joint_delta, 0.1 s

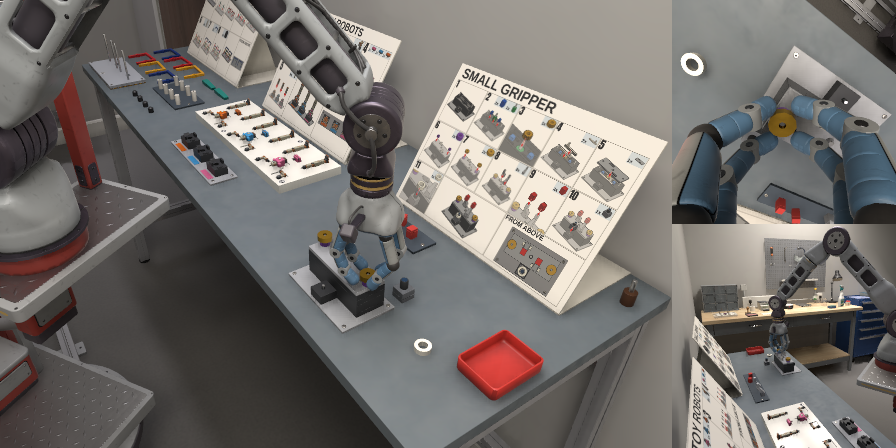R joints -16 36 104 0 41 -166, 800 149 79, -1 0 -100, -100 -2 1, 12, tips 19 -14 147, 18 14 147, -18 14 146, -18 -14 147. Torso joints 439. Camera 1029 -471 619, -34 75 -56, 91 41 0

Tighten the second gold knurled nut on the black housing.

R500499502500497497499t500501500i500499500m500500500r500501500
